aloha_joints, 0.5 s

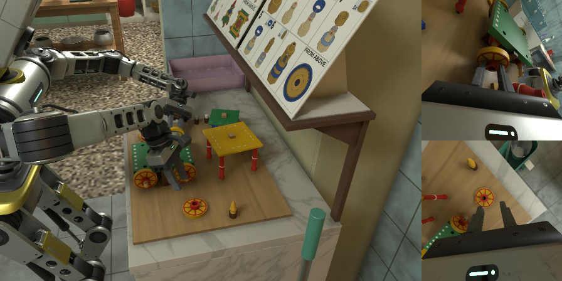R joints 121 39 -126 108 -92 68 92, 486 -203 146, 31 -14 -94, -42 -91 0, 36. L joints 65 48 -84 66 -33 75 -69, 477 175 54, -16 -89 -43, -86 -9 50, 27. Torso joints 390. Base. Camera 490 -916 775, 9 81 -58, 99 -12 -1
[1.139, 0.835, -1.462, 1.153, -0.574, 1.305, -1.208, 0.24, 2.114, 0.672, -2.199, 1.892, -1.611, 1.187, 1.601, 0.33, 0.390, 0.000, 0.000, 0.000]

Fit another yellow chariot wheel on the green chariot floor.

[1.138, 0.824, -1.458, 1.156, -0.571, 1.296, -1.202, 0.13, 2.114, 0.672, -2.199, 1.893, -1.611, 1.187, 1.602, 0.33, 0.390, 0.000, 0.000, 0.000]
